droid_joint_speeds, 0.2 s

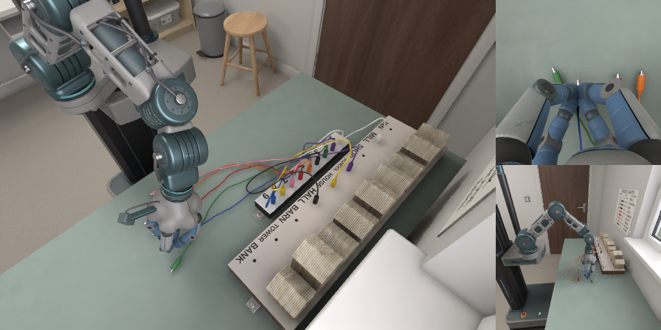R joints 65 -73 42 98 26 42 -135, 522 -219 795, -6 -34 -94, -58 77 -24, 4, tips 0 -10 158, 11 0 158, 0 13 160, -13 0 160. Torso joints 552. Camera 841 -270 1404, -43 41 -80, 74 68 -5

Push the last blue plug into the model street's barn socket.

[0.04, -0.08, -0.17, 0.11, 0.06, -0.03, -0.01, 1.00, 0.000, 0.000, 0.000, 0.006, 0.000, 0.001, 0.000, 0.000, 0.000, 0.000, 0.000, 0.000, 0.001]
